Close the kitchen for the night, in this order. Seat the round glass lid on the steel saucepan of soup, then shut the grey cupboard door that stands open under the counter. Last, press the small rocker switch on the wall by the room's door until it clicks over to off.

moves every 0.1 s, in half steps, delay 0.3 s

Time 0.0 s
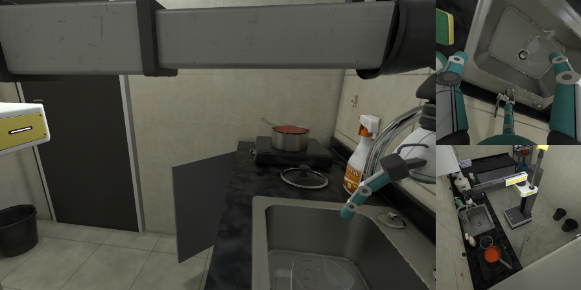C518 R567551308500600500516500599142t500418647i571541647m429541647e543489312

hold
R488500503500504500500t500504500i497498500m503498500
R469500509500512500500t500507500i494497500m506497500
R447500519499522498500t500510500i491495500m509495500
R431500526500532496500t500510500i491495500m509495500
R418500532500538496500t500509500i491495500m509495500
R414500538501544493500t500507500i491495500m509495500
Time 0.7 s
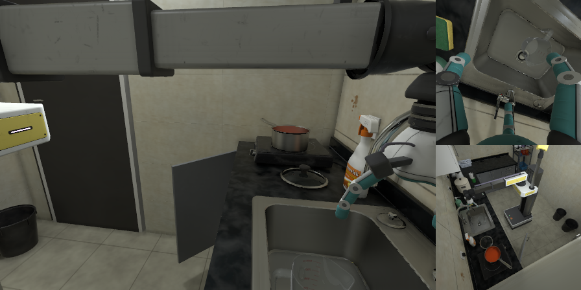C518 R563551309500600500521500598137t500423647i566538647m434538647e540489313

R418500542500546491500t500505500i491495500m509495500
R426498545502546490500t500505500i491495500m509495500
R439498546504546489500t500506500i491494500m509494500
R449498548505546487500t500507500i491494500m509494500
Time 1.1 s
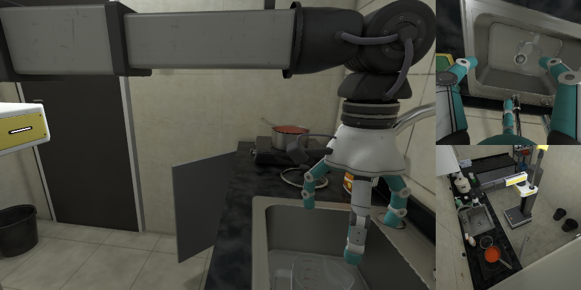C518 R546551316504600499549499587113t500434647i555532647m445532647e522489319

R461496550506544484500t500508500i491494500m509494500
R470494552508544483500t500508500i490495500m510495500
R483494556510542483500t500508500i490494500m510495500
R492492558512542482500t500508500i489494500m511494500
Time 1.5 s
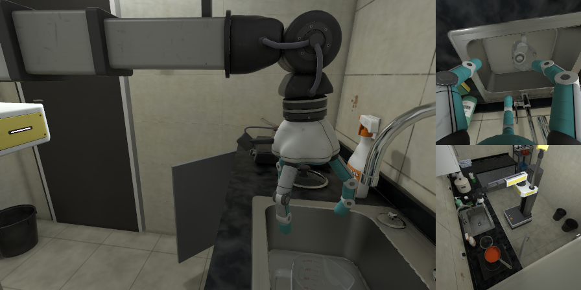C518 R534550326513599499574491567092t500442647i545526647m455526647e503489328

R503490562513540479500t500508500i489494500m511494500
R511486565516540478500t500509500i495497500m505497500
R520484572518538477500t500510500i495497500m505497500
R528480575520536476500t500511500
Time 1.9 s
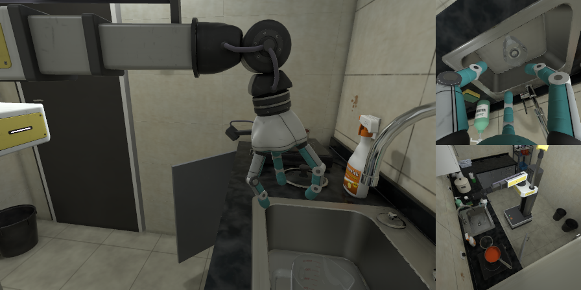C518 R531549338526597500589477540068t500451647i533519647m466519647e492489337

R537478580525532476500t500511500
R542474586528530475500t500509498i488493496m512493496
R547470593528528475500t500502500i499500500m501499500
R551468598531526476500t500501500i500500499m501500500
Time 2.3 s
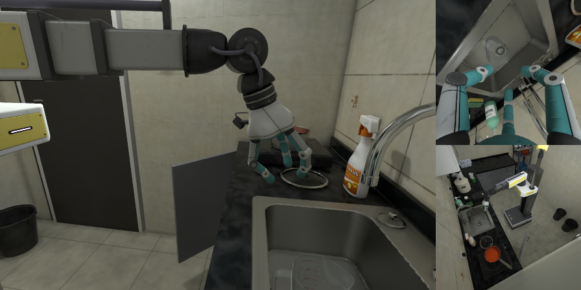C518 R537545353542591503590458511051t500463647i528516647m472516647e486489348

R553464601533524477500i505503501m495503501
R554462603535522476500t500501500
R551460607534518479500m498501500
R549458607534514479500
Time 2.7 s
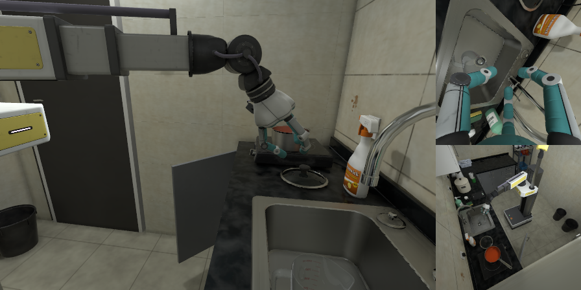C518 R547539373559580511581444483042t500469647i524514646m476514646e486489361

R547456608535512480500
R544456610536510482500
R541456609537506484500
R537454610535504485500
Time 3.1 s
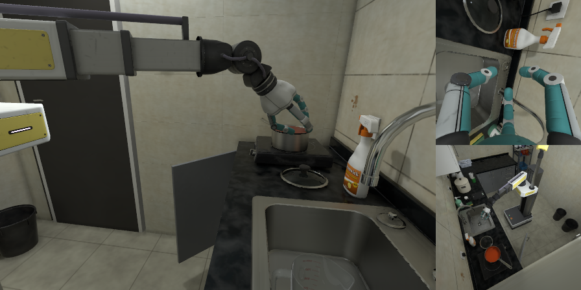C518 R558530396572566521568439458045t500469647i526515646m474515646e490489375

R533456606533504486500
R527458597529502487500
R520464581526500491500
R514470568523500492500
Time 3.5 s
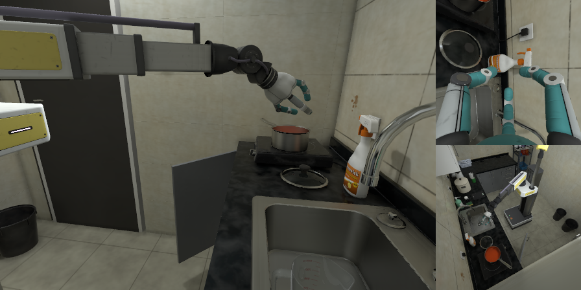C518 R567521420580551532559445440045t500469647i526515646m474515646e494489389

R510480544515500494500
R504490520
hold
R499500498500500500500
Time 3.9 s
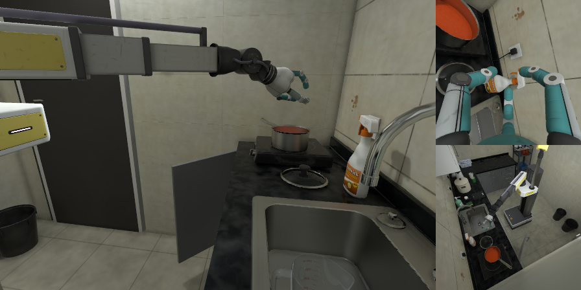C518 R571514437583539539555454430045t500469647i526515646m474515646e497489401

R499500498
hold
R500502500
R500508500e500508500
R500518500e500520500
R500528500e499530498
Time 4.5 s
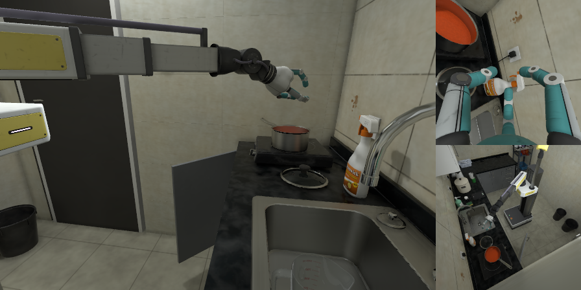C518 R571513438583538539554454430045t500469647i526515646m474515646e497489403

R500536500e500536500
R500544500e502542499
R500552500e502546499
R500560500e504546500
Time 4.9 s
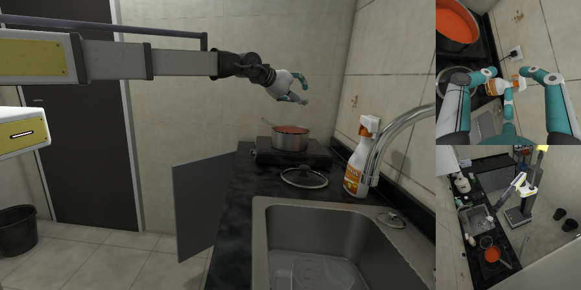C518 R571516438583538540554454430045t500469647i526515646m474515646e497493403

R499558498e503546501
R499550498e502546499
R500550500e500546500
R500550500e503546501
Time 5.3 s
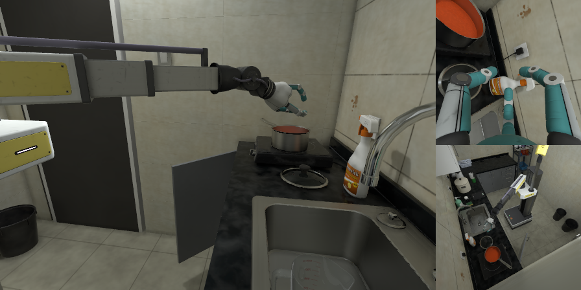C518 R571527438583540539555454430045t500469647i526515646m474515646e497502403

R500550500e502546499
R500550500e502546499
R500550500e502546499
R500550500e500546500
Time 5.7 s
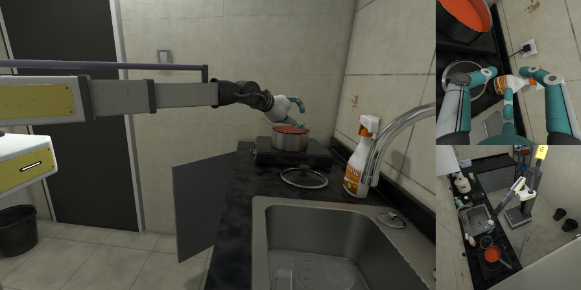C518 R571537438583540539555454430045t500469647i526515646m474515646e497512403

R500550500e500546500
R500554500e503546501
R500554500e503546501
R500552500e502546499
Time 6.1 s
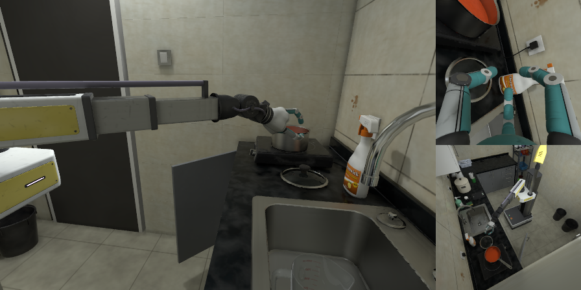C518 R571547438583540539555454430045t500469647i526515646m474515646e497522403

R500548500e500546500
R500550500e500546500
R500552500e502546499
R500552500e502546499
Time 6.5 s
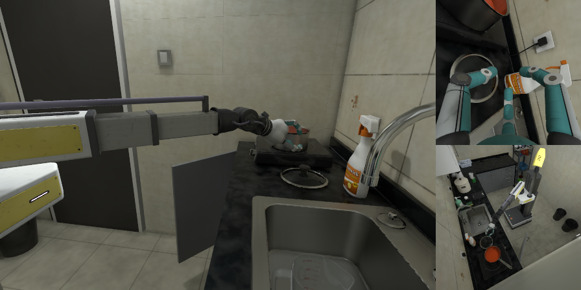C518 R571557438583540539555454430045t500469647i526515646m474515646e498532403

R500550500e500546500
R499550498e500546500
R500550500e500546500
R500548500e500546500
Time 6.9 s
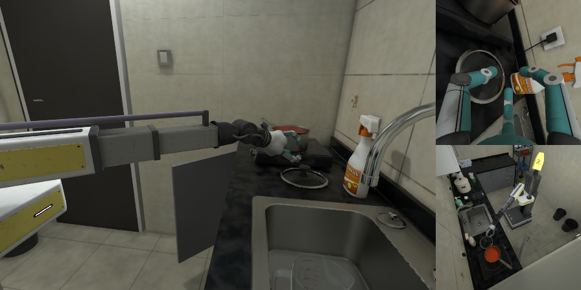C518 R571567438583540539555454430045t500469647i526515646m474515646e498542403

R500542500e499546498
R499532498e497540499
R500522500e499526498
R500510500e500512500
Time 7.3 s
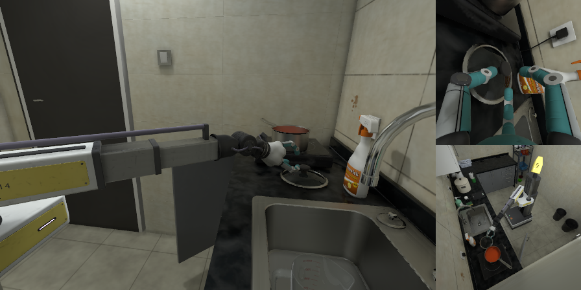C518 R571577438583540539555454430045t500469647i526515646m474515646e498552403

hold
hold
R507500501
R514502503
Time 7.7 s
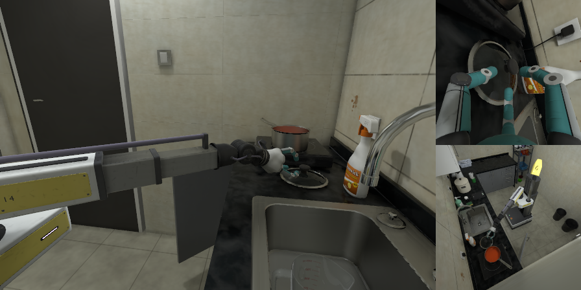C518 R571582438583538540554454430045t500469647i526515646m474515646e497558403

R524502505
R532504508499500503500
R540506511
R542504512499502503500
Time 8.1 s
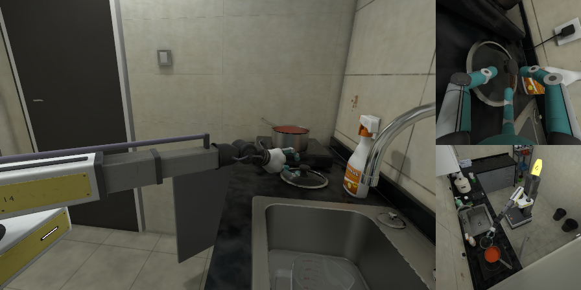C518 R573582438583539539554454430045t500469647i526515646m474515646e499558403

R539504514
R534504513
R524502511498500501500
R516502506
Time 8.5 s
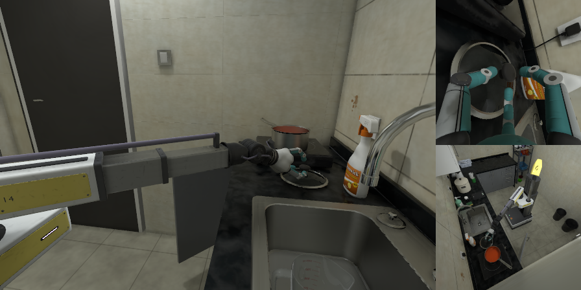C518 R580583440583540539555454430045t500469647i526515646m474515646e506558406

R508500503
hold
hold
hold
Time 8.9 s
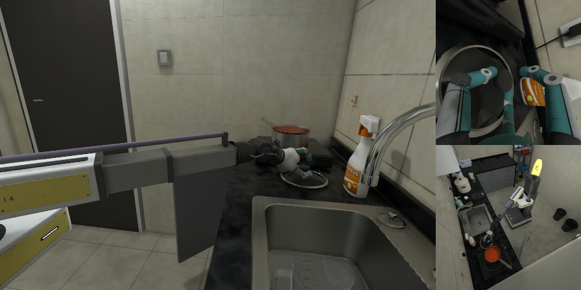C518 R586583442583541538555454430045t500469647i526515646m474515646e512558409

Rt500504500i498499500m503498500
Rt500505500i496498500m504498500
Rt500501500m504498500
Ri496498500m501499500
Ri496498501m499500500
hold
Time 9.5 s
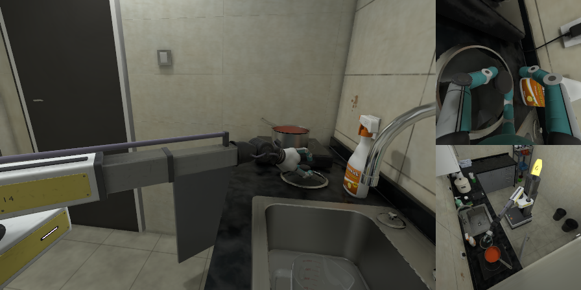C518 R586584442583541538555454430041t500471647i525515646m475514646e513558409

Ri496497500
Ri495497500
Ri495497500
Ri495497500
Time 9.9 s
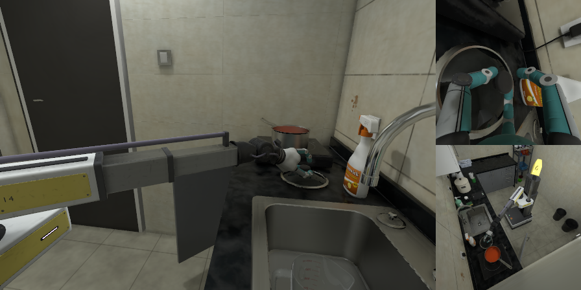C518 R586584442583541538555454430039t500470647i521512647m475514647e513558409

Ri495497500
Ri495497500
Ri495497500
Ri495497500
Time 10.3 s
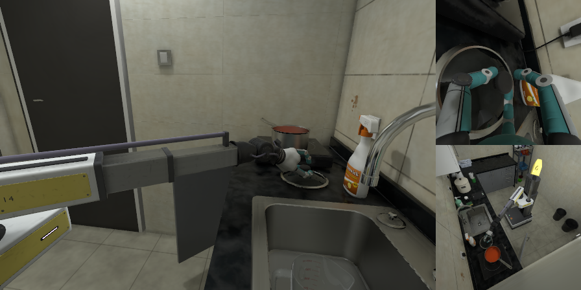C518 R586584442583541538555454430035t500470647i516509647m475514647e513558409

Ri494497500
Ri494497499
Rt500501500i498499499m501499500
Rt500511496i487492491m513492495
